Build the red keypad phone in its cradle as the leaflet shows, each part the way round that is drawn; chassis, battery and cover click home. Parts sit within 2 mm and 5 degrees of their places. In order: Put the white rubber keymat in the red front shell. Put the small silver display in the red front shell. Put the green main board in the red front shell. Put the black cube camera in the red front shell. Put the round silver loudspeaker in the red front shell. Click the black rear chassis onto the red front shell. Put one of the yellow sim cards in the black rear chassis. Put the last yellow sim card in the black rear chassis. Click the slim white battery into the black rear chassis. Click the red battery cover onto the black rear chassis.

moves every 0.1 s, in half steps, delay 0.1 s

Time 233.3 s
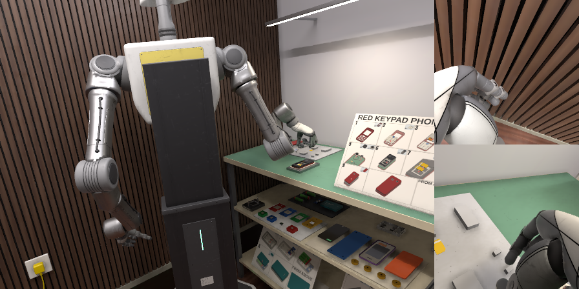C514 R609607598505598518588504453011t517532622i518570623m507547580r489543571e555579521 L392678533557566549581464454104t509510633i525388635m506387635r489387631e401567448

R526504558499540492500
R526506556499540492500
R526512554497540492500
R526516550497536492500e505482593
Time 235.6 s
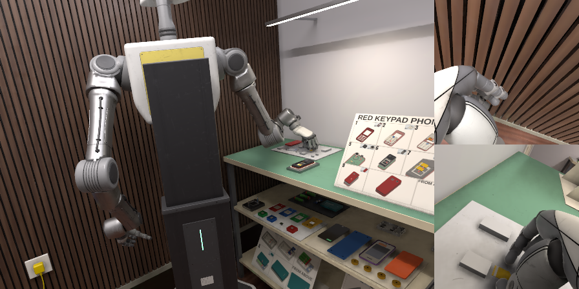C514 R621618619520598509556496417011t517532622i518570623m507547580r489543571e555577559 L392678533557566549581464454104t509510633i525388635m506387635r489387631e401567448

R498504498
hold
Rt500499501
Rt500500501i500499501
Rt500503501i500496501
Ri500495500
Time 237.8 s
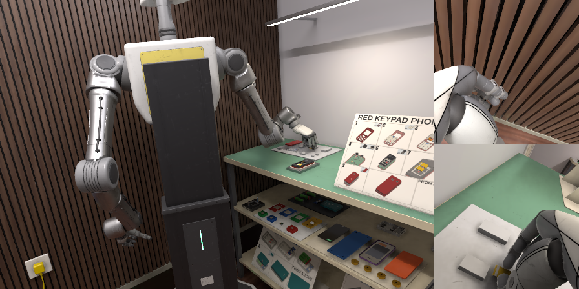C514 R621615618519598510558497418001t518538622i519563624m507547575r489544567e555577558 L392678533557566549581464454104t509510633i525388635m506387635r489387631e401567448

R477484452493466510500e512508423
R478490448493464512500
R479492450491464511500
R477494450491464509500
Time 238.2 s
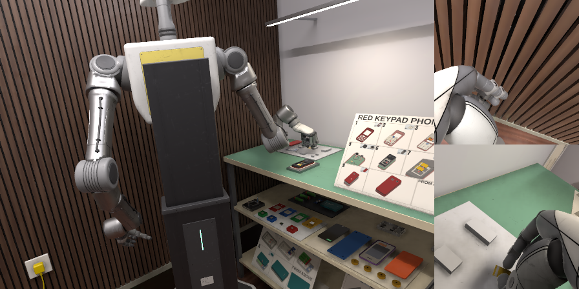C514 R617612609511599509575498434001t518538622i519563624m507547575r489544567e557579543 L392678533557566549581464454104t509510633i525388635m506387635r489387631e401567448

R473494452489464509500
R473494452489466509500
R473494452489466509500e511488427
R474494450489464507500
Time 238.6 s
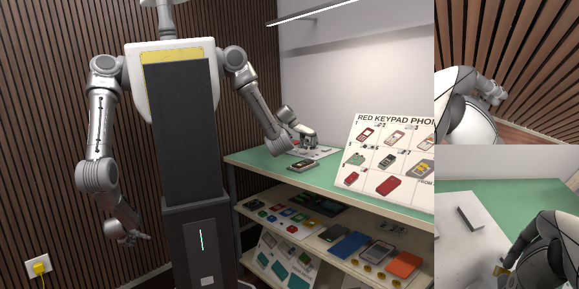C514 R611611599503600503589499455001t518538622i519563624m507547575r489544567e558579528 L392678533557566549581464454104t509510633i525388635m506387635r489387631e401567448

R474496450489464507500
R473496452488464505500
R473498454488464505500
R475496454488464505500
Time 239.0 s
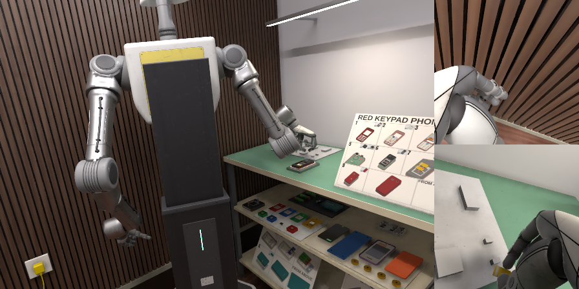C514 R606611588498600495598501480001t518538622i519563624m507547575r489544567e560575512 L392678533557566549581464454104t509510633i525388635m506387635r489387631e401567448

R473496454488464505500e515466429
R473496452488464503500
R475496454488464501500
R473496454488466501500
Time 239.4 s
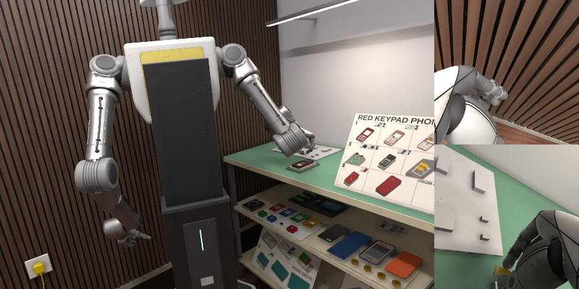C514 R601610578499599486600502506001t518538622i519563624m507547575r489544567e562568497 L392678533557566549581464454104t509510633i525388635m506387635r489387631e401567448

R471496454488466501500
R471498454488464499500
R471500454488464499500e512448439
R473500454488466499500
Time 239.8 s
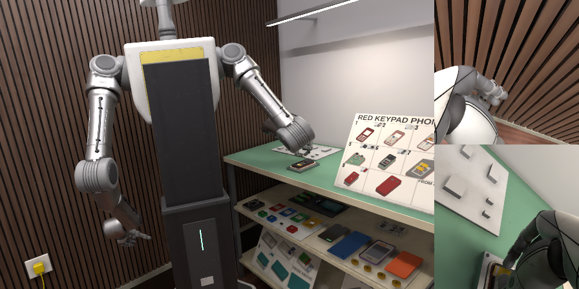C514 R595609568504597477595504531001t518538622i519563624m507547575r489544567e563560484 L392678533557566549581464454104t509510633i525388635m506387635r489387631e401567448

R475502456488470497500
R482506471492478497500
R489510485496488500500
R496508496
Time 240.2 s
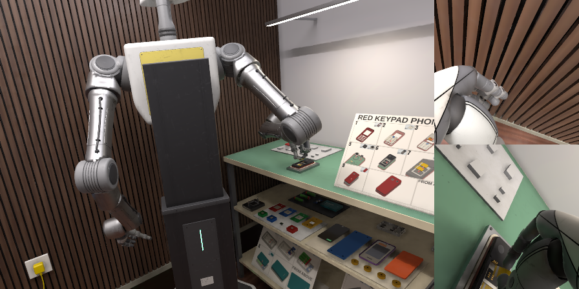C514 R591610559512595471586505550001t518538622i519563624m507547575r489544567e565551474 L392678533557566549581464454104t509510633i525388635m506387635r489387631e401567448

R498502500500498500500
hold
R500500502500500500500t499502499
Rt499502499
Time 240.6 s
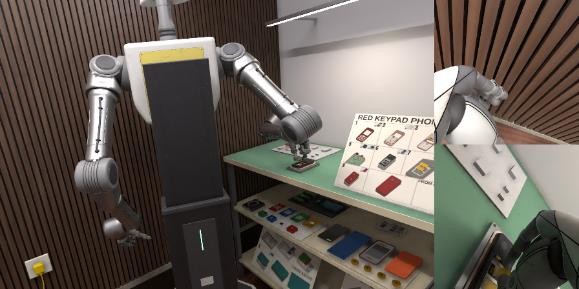C514 R590611559512595471585505553001t518538622i519563624m507547575r489544567e564550473 L392678533557566549581464454104t509510633i525388635m506387635r489387631e401567448

R500504502506502504500t499502499
R500506502512502507500t499502500
R500504500510502505500
hold
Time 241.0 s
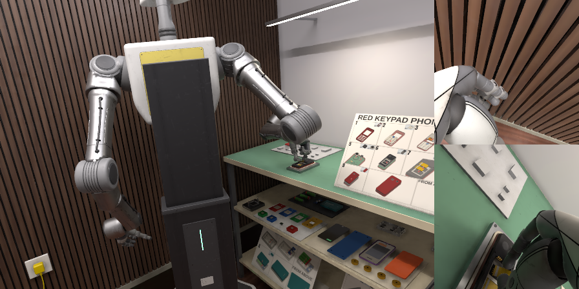C514 R590612559509596474585506552001t518538622i519563624m507547575r489544567e563549471 L392678533557566549581464454104t509510633i525388635m506387635r489387631e401567448

hold
Rt499502499
Rt499502499
hold
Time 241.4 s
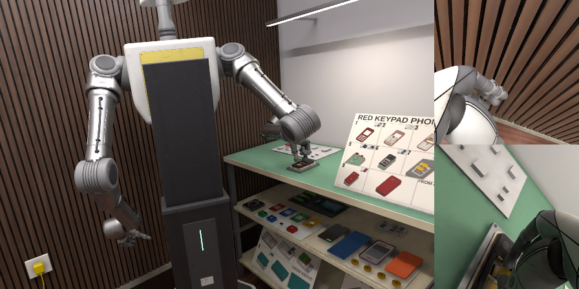C514 R590612559508597476586505552001t518538622i519563624m507547575r489544567e563549470 L392678533557566549581464454104t509510633i525388635m506387635r489387631e401567448

R500500504
hold
hold
hold
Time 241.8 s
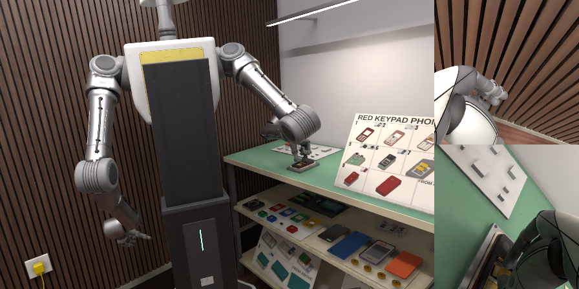C514 R590612559508597476586505552001t518538622i519563624m507547575r489544567e563549471 L392678533557566549581464454104t509510633i525388635m506387635r489387631e401567448

R498502500500500502500
R498506500502500504500
hold
R500502504
